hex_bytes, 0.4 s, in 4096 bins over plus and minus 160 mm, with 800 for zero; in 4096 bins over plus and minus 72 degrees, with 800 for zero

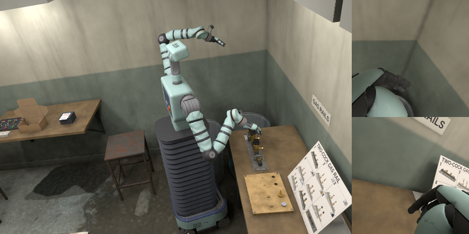R 346 1115 1459, 31 93 18, 78 -14 -61, 33, tips 13 8 104, 13 71 105, 5 36 62. L 244 690 2019, 76 53 -37, -20 -36 -91, 81, tips 13 10 103, 18 -89 104, 3 -89 105. Base. Camera 1287, -8 53 85, 99 16 0

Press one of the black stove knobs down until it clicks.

80D7F67FB7CC6CD6F59628008008008008008008008008008017FC802800800800000800800800800800800800800800800800800
